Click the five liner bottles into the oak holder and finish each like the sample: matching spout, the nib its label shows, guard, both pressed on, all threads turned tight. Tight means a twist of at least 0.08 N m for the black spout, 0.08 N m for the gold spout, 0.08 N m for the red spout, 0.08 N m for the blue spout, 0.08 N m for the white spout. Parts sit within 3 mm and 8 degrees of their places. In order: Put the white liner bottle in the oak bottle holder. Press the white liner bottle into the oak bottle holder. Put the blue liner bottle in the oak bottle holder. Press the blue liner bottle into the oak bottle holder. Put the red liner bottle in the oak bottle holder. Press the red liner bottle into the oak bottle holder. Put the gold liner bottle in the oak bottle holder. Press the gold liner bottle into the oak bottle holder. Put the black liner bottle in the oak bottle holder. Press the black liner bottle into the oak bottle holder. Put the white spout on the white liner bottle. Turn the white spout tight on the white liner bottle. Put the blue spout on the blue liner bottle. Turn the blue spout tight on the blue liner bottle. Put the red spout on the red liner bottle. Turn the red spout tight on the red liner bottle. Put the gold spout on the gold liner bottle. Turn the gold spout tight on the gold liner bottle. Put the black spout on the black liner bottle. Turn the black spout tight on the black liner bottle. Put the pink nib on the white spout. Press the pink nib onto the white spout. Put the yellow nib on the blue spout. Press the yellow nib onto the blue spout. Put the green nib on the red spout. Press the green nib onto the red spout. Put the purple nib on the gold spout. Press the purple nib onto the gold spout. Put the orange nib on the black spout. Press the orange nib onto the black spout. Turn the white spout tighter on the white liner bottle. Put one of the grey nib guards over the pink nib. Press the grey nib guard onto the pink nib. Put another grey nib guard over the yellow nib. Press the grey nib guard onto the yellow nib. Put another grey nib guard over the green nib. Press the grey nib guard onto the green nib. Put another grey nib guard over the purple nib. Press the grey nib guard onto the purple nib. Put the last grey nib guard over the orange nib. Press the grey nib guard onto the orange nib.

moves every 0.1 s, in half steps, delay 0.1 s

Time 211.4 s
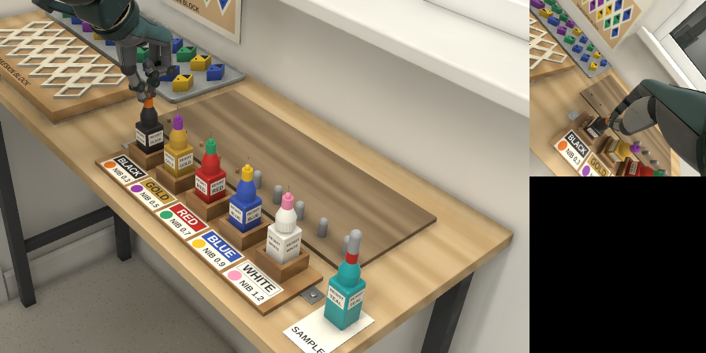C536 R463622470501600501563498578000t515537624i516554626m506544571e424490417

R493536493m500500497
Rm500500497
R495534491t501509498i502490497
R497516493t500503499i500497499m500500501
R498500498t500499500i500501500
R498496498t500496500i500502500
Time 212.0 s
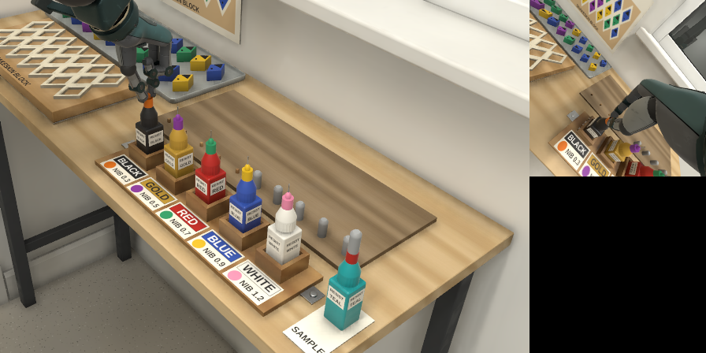C536 R463622470501600501563499578000t515537624i516555626m506544568e424489416

R498492498t500494500i499504499
R498476498t500491500i499511499m500500502
R500462500t500494500i499511498
R500470500i499507500m500500502
Ri500501500m500500502
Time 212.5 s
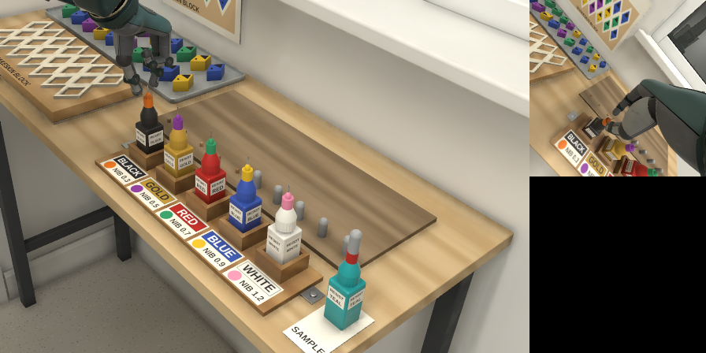C536 R462616469500600500563500578011t515528624i515566624m506544571e421485413

Ri500499501m500500502
Rm500500502
R505500497500502500500t500494500i500506500m500500502
R520500477502510500500
R539502455504520503500
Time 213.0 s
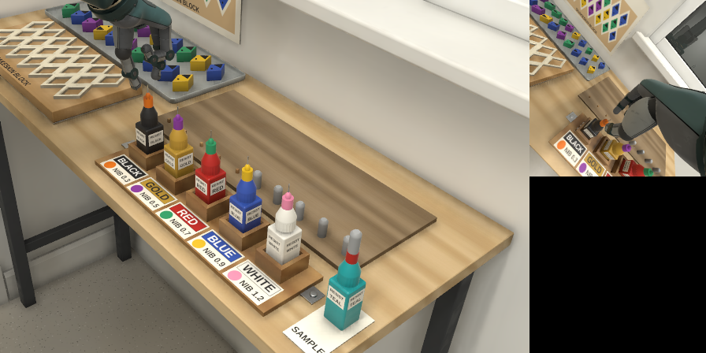C536 R463616469500600500564500577016t515525624i515569625m506543574e422485412

R559502432505528505500
R574502416505536505500
R581502407507538505500
R584502404508540503500
R584504402508540503500
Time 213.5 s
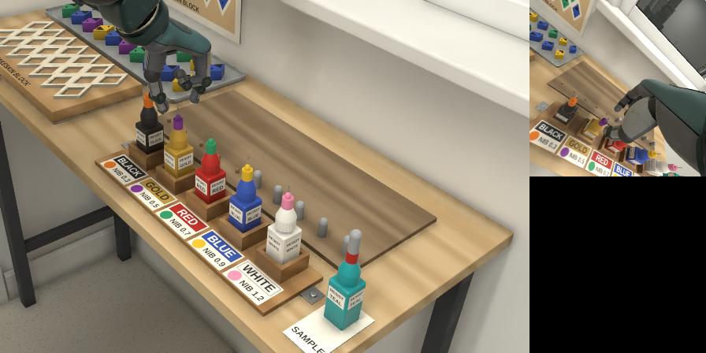C536 R480616449497600506584499554020t515522624i515572625m506543574e431484402

R586504400508540503500
R586502402508540503500
R584502402508540503500
R580506403508536501500
R572508410508534501500
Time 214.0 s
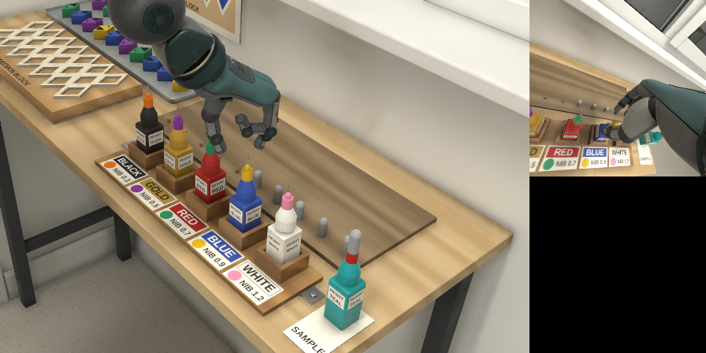C536 R502617425497599516598500520020t515522624i515572625m506543574e441487390

R560510428506526501500
R540514449504518501500
R523508471
hold
hold
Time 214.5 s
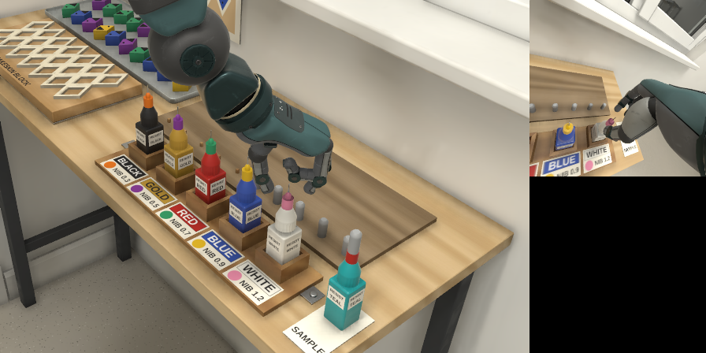C536 R513619411499598520600500503020t515522624i515572625m506543574e446490385

hold
R500516498500500500500
R498532500
R498540500
R498540500
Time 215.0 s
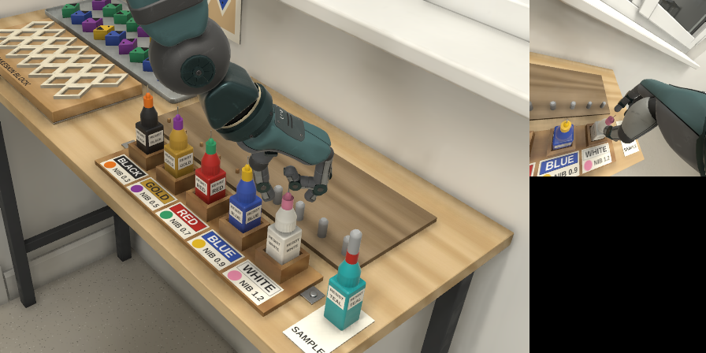C536 R513624411499598520600500503020t515522624i515572625m506543574e449494385

R500536500
R500530500t501504500i500496500
R500520500
Ri500496500
Rt500503500i500496500
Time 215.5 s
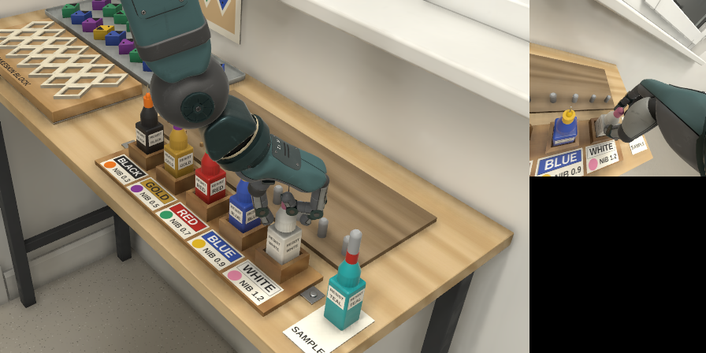C536 R513631411499598520600500503016t515525624i515569625m506543574e452499386

R500500498502504500500t500503500i500496500
R499502496516520498500i500496500
R497502493531536497500t500498500i500496500
R497502493539544494500t500499500i499500500
R495504493544544493500t501510498i501490497m500500498
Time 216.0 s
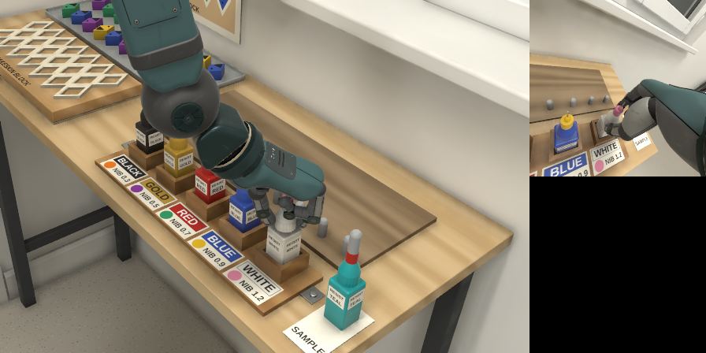C536 R513631411506594534599499485013t515526624i516565626m506543574e453500386

R495506495545540487500t502521494i503480493m500500497
R493506495545536483500t503528490i505474489m500500497
R493506495546532479500m500500497
R497506495544526478500i501473489m500500497
R500500498529516484500t505524491i494473487m500500497
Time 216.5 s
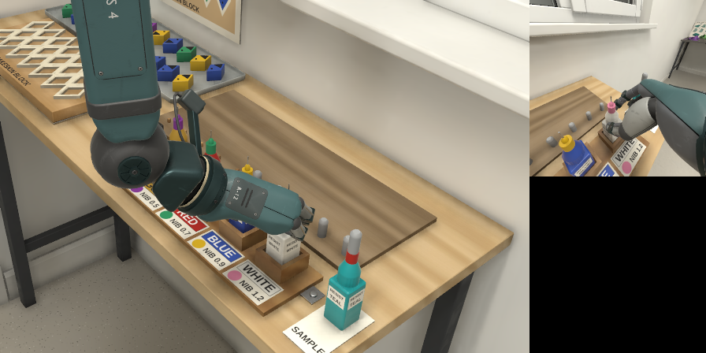C536 R511632410534570563588500453007t514531623i528563626m506544570e459511386

Rt506524491m500500497
hold
Rt507527490i504475490m500500497
Rt505521493i503482493
Rt501507498i500494498m500500501
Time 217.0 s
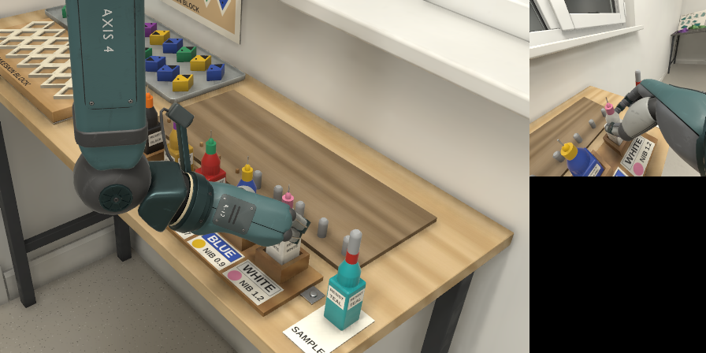C536 R512632410540563567586500449009t516529624i521563625m506544566e460514387

R502496502t498499500i495500500
Rt499497500i499503500
R500498500496498501500t500495500i499504500
R502496502480490509500t501494500i499507500m500500502
R503494505463480519500m500501503
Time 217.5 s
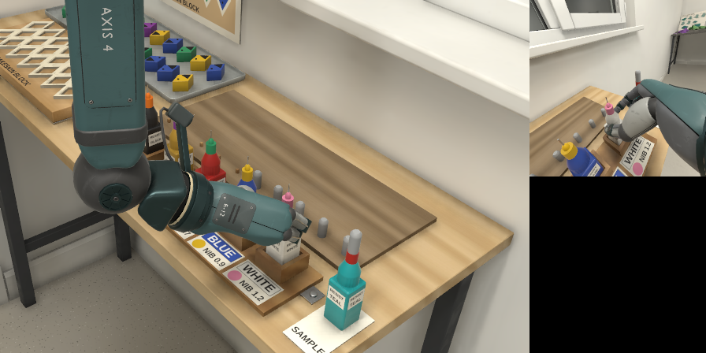C536 R512632410538565566587500450016t514524624i516566625m506544568e459511386

R507494505452468521500t501498500m500501504
R507494505446460520500m500500505
R507494507447454516500m500500502
R507494509450450512500m500500502
R510496514452448511500m500500501
